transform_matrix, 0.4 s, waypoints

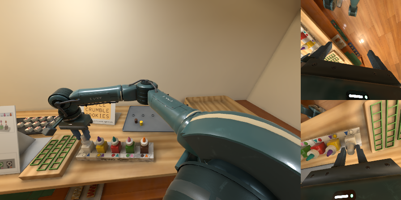R 524 -87 124, 0 0 -100, 76 65 0, 31. L 316 156 280, 0 0 -100, 0 100 0, 110. Base. Head -48 31. Camera 89 -67 513, 57 -63 -52, -74 -67 0
right matrix: -0.654 0.757 0.004 0.524 0.757 0.654 0.000 -0.087 -0.002 0.003 -1.000 0.124; gripper: 0.031
left matrix: -1.000 -0.001 0.000 0.316 -0.001 1.000 0.000 0.156 0.000 0.000 -1.000 0.280; gripper: 0.110
base: 0.000 0.000 0.000
head: -0.836 0.550

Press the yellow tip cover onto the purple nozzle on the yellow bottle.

right matrix: -0.654 0.756 0.004 0.524 0.756 0.654 0.000 -0.088 -0.003 0.003 -1.000 0.140; gripper: 0.035
left matrix: -1.000 -0.002 0.000 0.316 -0.002 1.000 0.000 0.156 0.000 0.000 -1.000 0.280
